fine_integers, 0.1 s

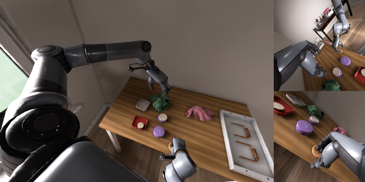R 392 -52 20, 6 1 -100, 98 18 6, 41, tips 17 1 123, 24 58 125, 6 58 125, -12 33 68. L 520 145 302, 4 -18 -98, 18 97 -17, 65, tips 16 -6 123, 27 -87 125, 6 -88 124, -13 -40 67. Camera 119 42 721, 59 35 -73, 52 -86 0
39184,-5179,1950,19845,23844,768,4111,1659,54,12344,2449,5822,12502,560,5808,12470,-1247,3342,6756,51964,14539,30192,2662,30607,-2732,6540,1619,-581,12316,2727,-8747,12488,560,-8795,12442,-1312,-4042,6681

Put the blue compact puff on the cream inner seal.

38092,-5437,1847,19452,23250,1967,4061,1672,50,12345,2429,5797,12481,560,5691,12400,-1284,3330,6755,51926,14528,30216,2661,30602,-2728,6554,1631,-590,12319,2706,-8769,12487,560,-8849,12435,-1316,-4042,6691
